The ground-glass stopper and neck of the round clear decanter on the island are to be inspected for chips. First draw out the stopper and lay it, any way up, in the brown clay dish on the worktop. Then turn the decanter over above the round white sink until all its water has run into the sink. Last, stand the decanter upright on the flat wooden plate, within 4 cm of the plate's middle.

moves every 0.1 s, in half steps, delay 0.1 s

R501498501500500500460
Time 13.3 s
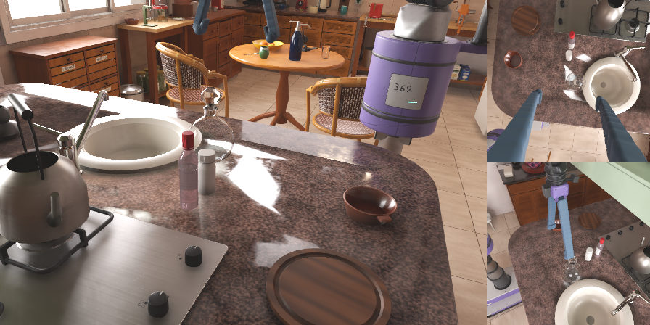C527 R496544530500600500407500536190e583387570

R497502500496498499460
R492510500490494499460
R485518505483488498460
R479524505474486498460
R475528504470484500500
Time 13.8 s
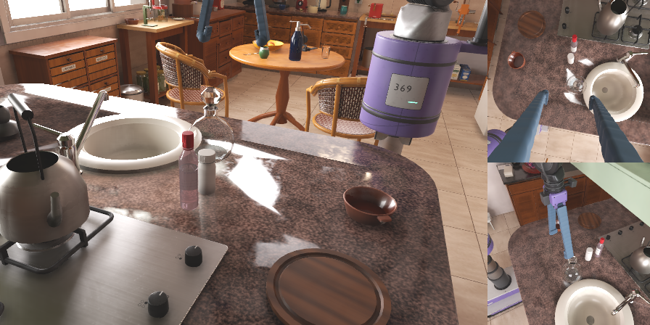C527 R494548530502600491404505529137e581388572

R475530504470484500500
R476530503472484501500
R476532503470484503500
R478532504469484504500
R479532505469486507500
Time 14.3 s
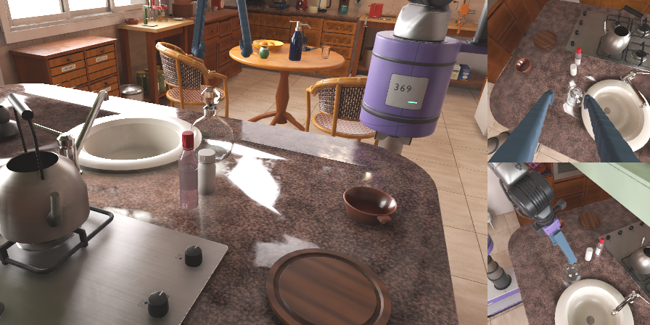C527 R487557530506593465401510512110e569394584

R479532505469486507500
R480532504469486507500
R482534502471486508500
R486532503472488510500
R490524502475492510500
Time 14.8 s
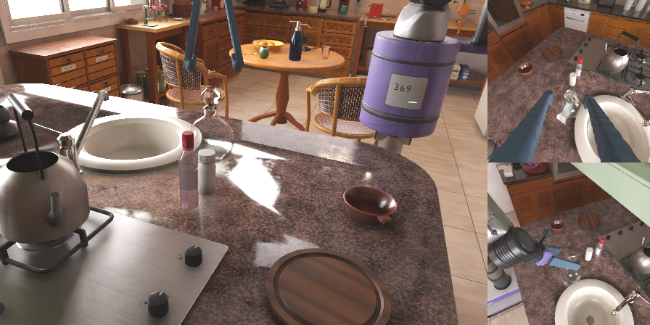C527 R481567531507580441400505495110e555406597

R490518502482494508500
R494508503490498505500
R500502500496500502500
hold
hold
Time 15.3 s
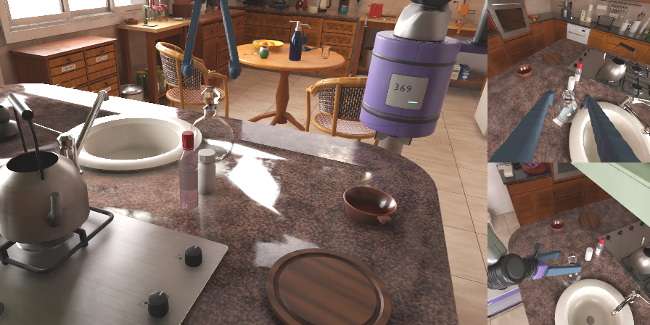C527 R480571531506573432400500492110e548414604

hold
hold
hold
R500494503
hold
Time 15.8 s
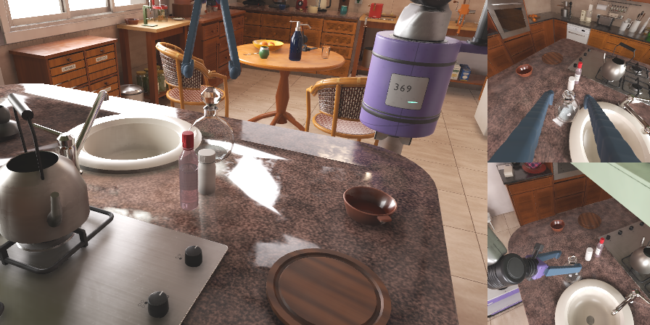C527 R480571531506573432400500492110e548414604

hold
hold
R501514484
R503532467
R501540460
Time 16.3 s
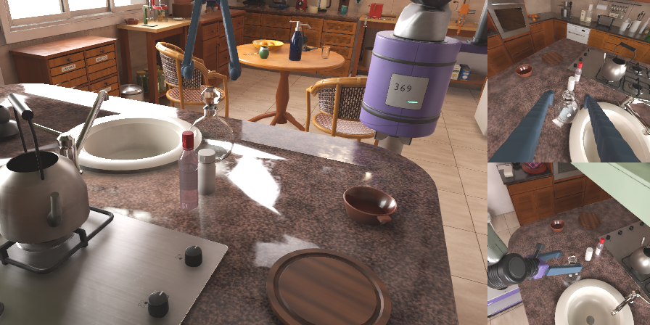C527 R480572529506573432400500492110e547415603

R503536464
R502528472
R503524476
R501516484
hold
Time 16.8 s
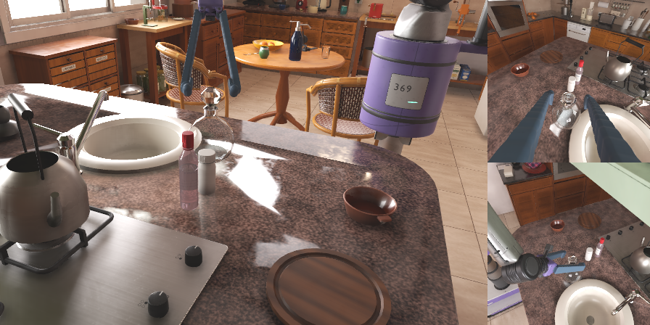C527 R480582520506573432400500491110e543421597

hold
hold
R501496501501500501460
R501498501501500501460
R501496501500500500460
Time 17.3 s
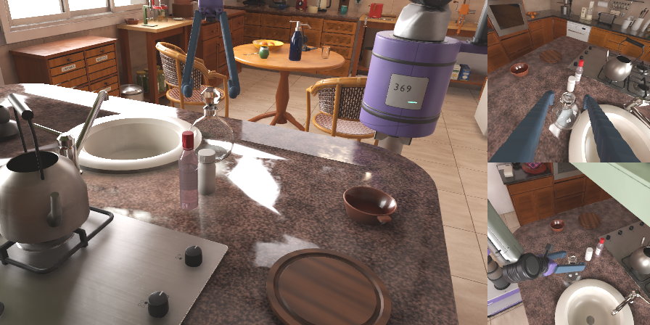C527 R480582520505573432400500492097e543421597

R500498500500500500460
R500498500500500500460
R500498500500500500490
R500498500500500500490
R500498500500500500490
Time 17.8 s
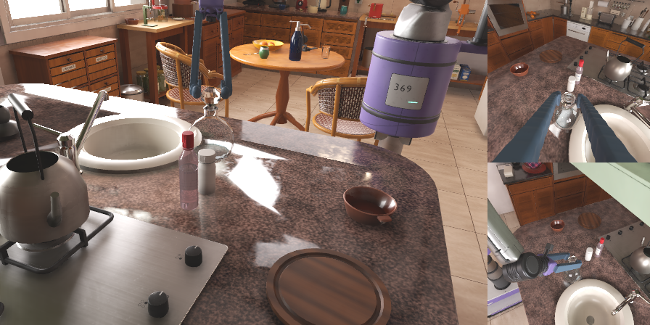C527 R480582520506573432400500492058e543420597

R500496500
R500492500
R500488500
R501478501
R500472503
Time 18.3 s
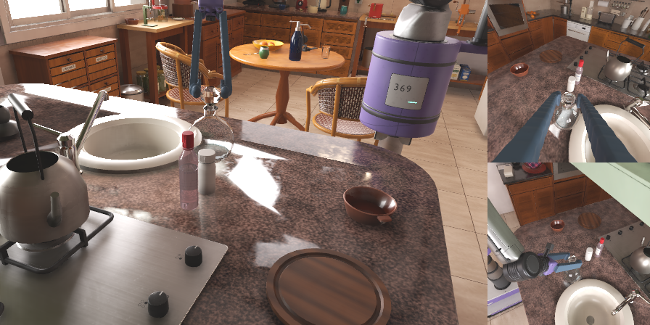C527 R480581520506574433400500492058e544420596

R500466503
R500458503
R500456503
R503464503499498499500
R501480501
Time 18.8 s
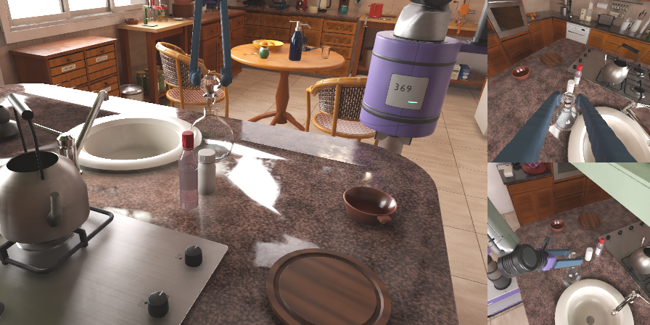C527 R480572520505574433400500492058e548415597

R500494500
hold
hold
R522494490506498500500
R547488478513496501500
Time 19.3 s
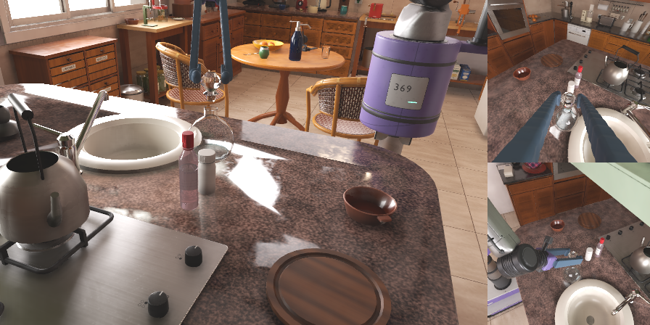C527 R481571520507573432400500491058e548414597

R571484464521492503500
R590484458527488503500
R597486456528488502500
R598490454528486502500
R597500453527486503500
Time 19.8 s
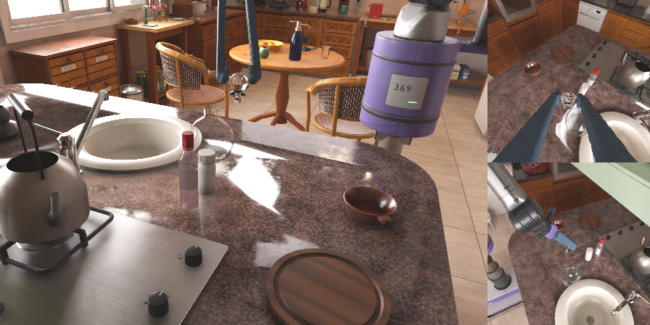C527 R503568510508586450401499483058e564399583

R594512453524486503500
R596520455524486503500
R594526456526486504500
R593532458524486509500
R593538460522488512500
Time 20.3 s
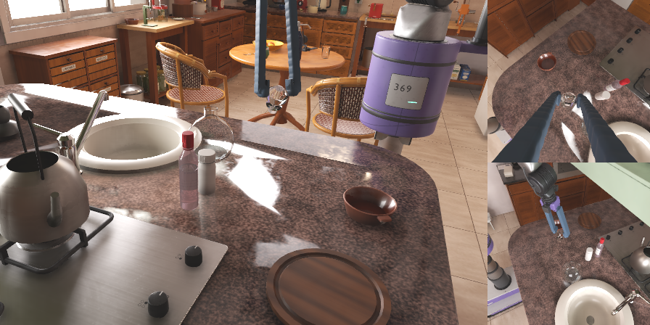C527 R529573497507596475404500470058e582391562

R593538463519488512500
R593536463516488512500
R595534462510488512500
R596532460508488512500
R594528459505488510500
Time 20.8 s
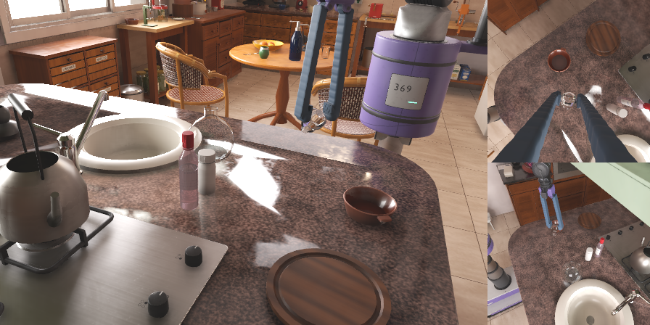C527 R555585486495599491409492459058e599389542

R591528456505488507500
R587532449506488503500
R581536441508490500500
R562540429514492499500
R543544420518492501500
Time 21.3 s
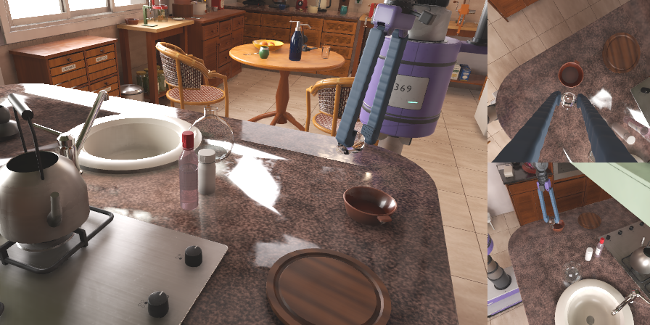C527 R579595471489599499415490449058e615394524

R523548421521494500500
R511550429521496500500
R502546453513498501500
R499542480503498503500
R500524497
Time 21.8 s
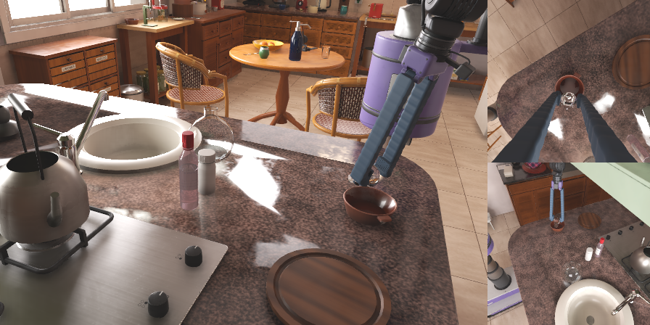C527 R584609453489598519417501444058e619418497

hold
hold
hold
hold
hold
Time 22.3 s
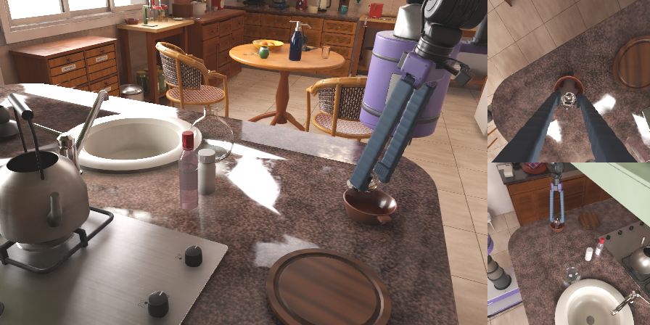C527 R584611453488598517417499444058e619419496

hold
R502496504
hold
hold
hold
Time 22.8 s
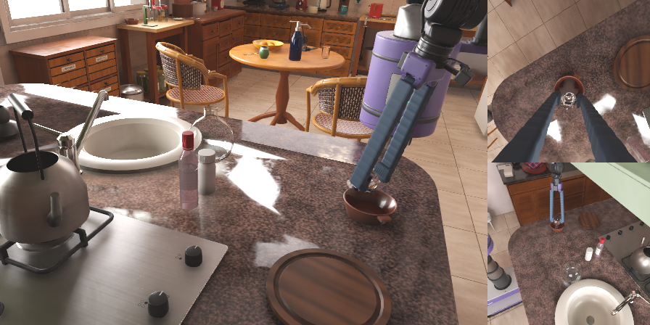C527 R584611453488598517417499444058e619419496

R503496497
R505496494
R507496493
R507496493
R507498493
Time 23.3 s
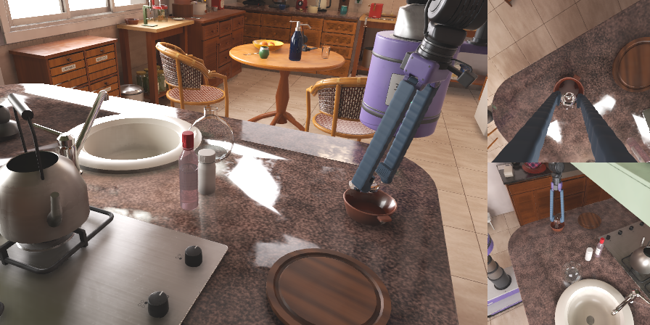C527 R585611452488598517417499444058e619420495

R507500493
R505502494
R506502497
R504504498
R504504498
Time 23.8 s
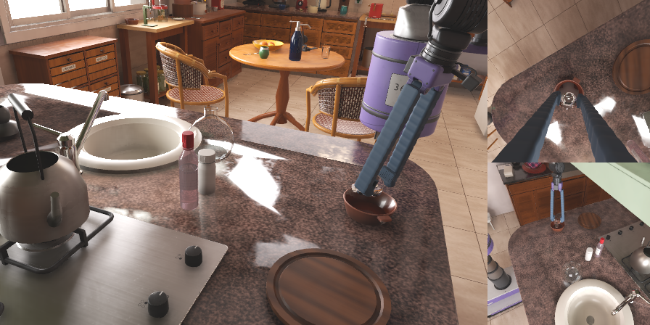C527 R586612450488598517417499444058e620421493

R501506499
R500506500
R500508503
R500508503
R501506501
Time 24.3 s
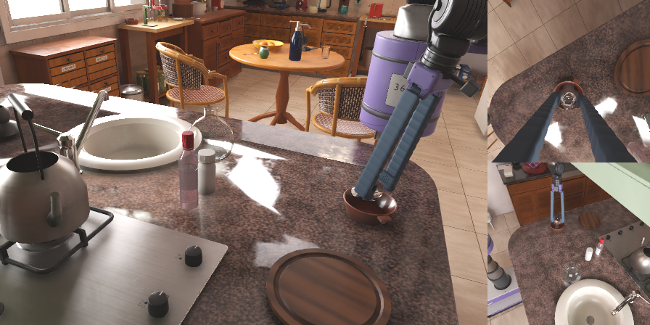C527 R586615449488598517417499444058e620423492

R501506501
R500506503
R500506503
R501506501
R501508501
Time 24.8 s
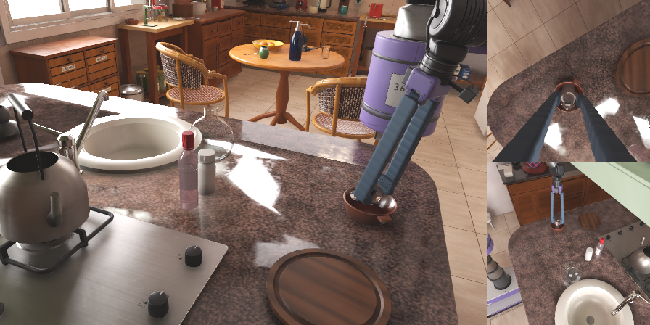C527 R586618449488598517417499444058e620425491

R500508500
R500506500
R500506503
R500506503
R500508503
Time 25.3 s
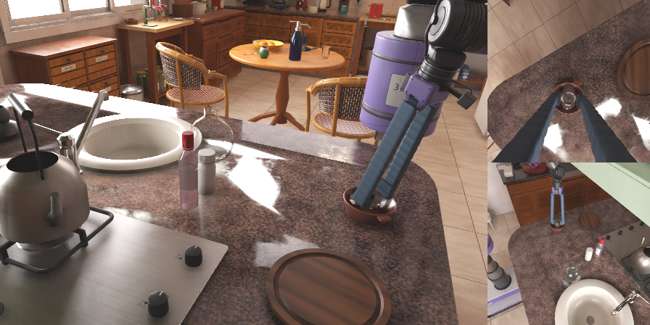C527 R587621449488598517417499444058e619427490

R500508503
R500492503
hold
hold
hold
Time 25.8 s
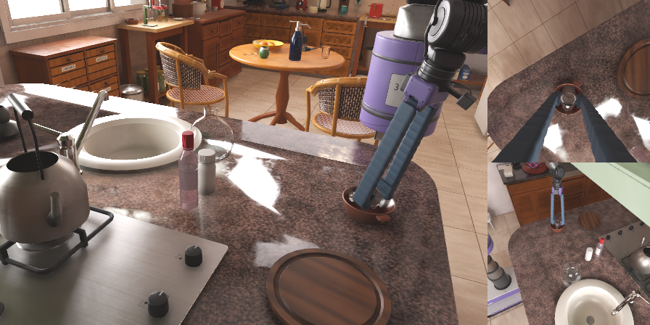C527 R586621450488598517417499444058e619428490

hold
R501496501
R501496501500500500510
hold
hold
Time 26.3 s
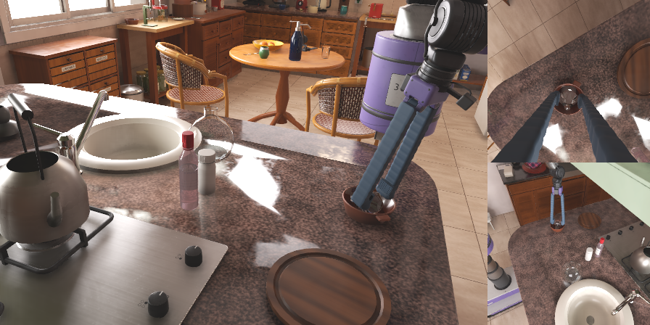C527 R587621449488598517417499444068e619428489

hold
hold
hold
R500492503
R500482503
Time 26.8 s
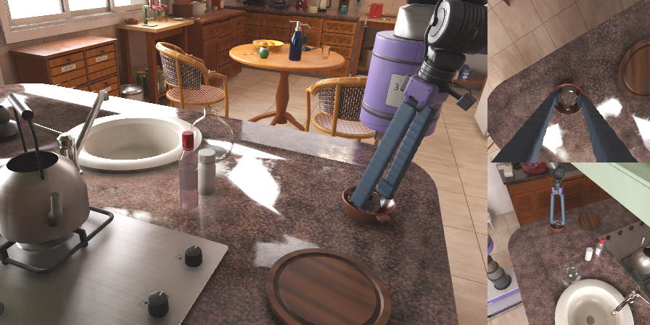C527 R586621449488598517417499444068e619428489

R501466501
R501450501
R501438501
R502434504
R500448503
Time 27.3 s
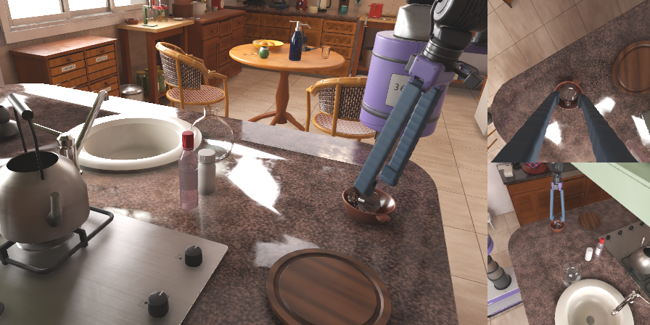C527 R587610449488598516417499444068e621421494

R500474503
hold
hold
hold
R485496519494504503540
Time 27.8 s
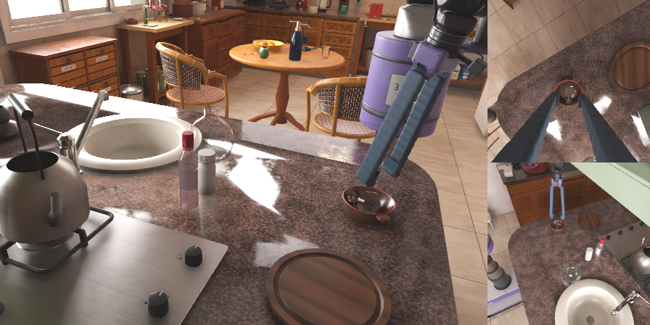C527 R586605449488598517417499444068e622417496

R466496537487508505540
R452492559480510504540
R442488572475512504540
R441486576470514503540
R440482575470514503540
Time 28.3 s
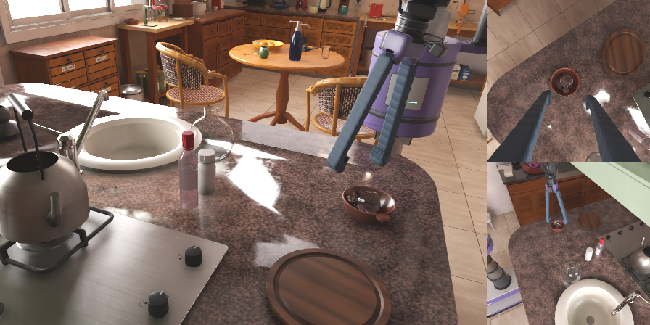C527 R575604463485599501413488453138e615407508

R435480571472514501540
R436478564472514498526
R435476560473514500500
R433474555473514500500
R432472551475512501500
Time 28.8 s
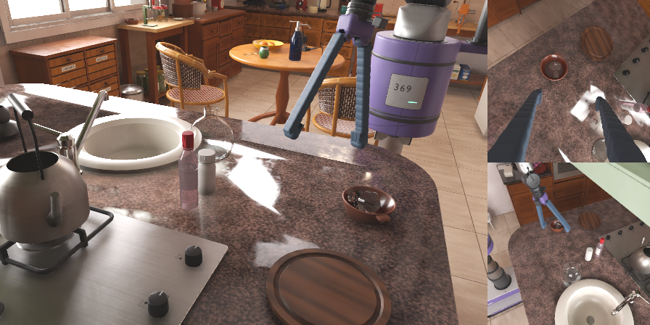C527 R557599481484595474408476470190e599396532

R432472551476512503500
R436474552476512503500
R437474554476512503500
R437476557476514503500
R439480558476514503500
